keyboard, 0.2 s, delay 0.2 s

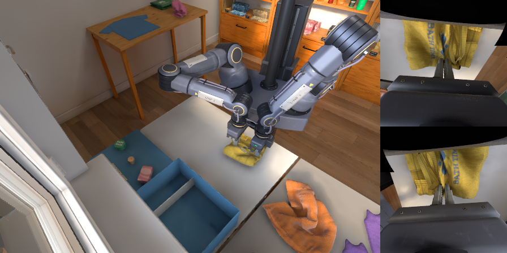R 160 787 642, 0 100 0, -60 0 -80, 6. L 241 787 580, 0 100 0, 61 0 80, 2. Base. Camera 814, -4 72 69, 100 6 0

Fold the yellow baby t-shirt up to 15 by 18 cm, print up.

R> f2 s1 z35 L> a1 f1 s1 q1 z39
